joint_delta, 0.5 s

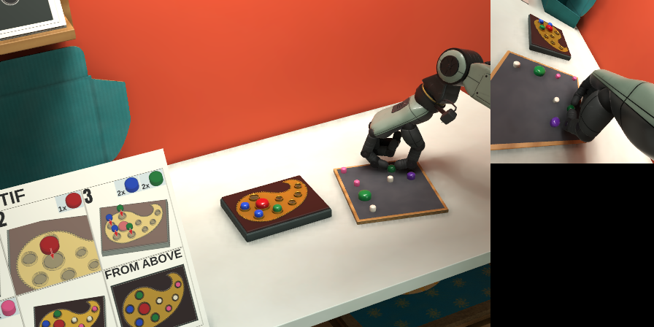R joints -26 11 89 23 -71 -40, 526 325 11, 0 0 -100, 42 91 0, 3, tips 22 40 128, 25 70 130, 8 53 87, -13 48 78. Torso joints 693. Camera -843 790 899, 85 -10 -51, -16 -99 -7

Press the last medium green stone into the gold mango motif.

R479510520486480532497t501506498i500495499m500500492r500501494
